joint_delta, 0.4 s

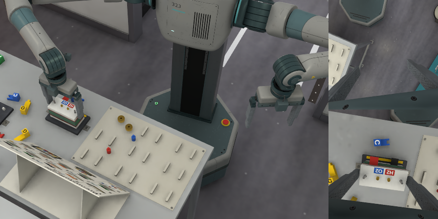R joints 99 64 -102 118 -89 85 -117, 512 -363 928, 0 0 -100, 17 99 0, 128. L joints 129 66 -111 124 111 -95 79, 449 360 1092, 0 0 -100, -39 92 0, 128. Torso joints 679. Base. Camera 1326 264 2279, -56 -17 -81, -31 95 2

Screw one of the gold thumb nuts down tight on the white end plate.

R518499512503519521503500 B500500500
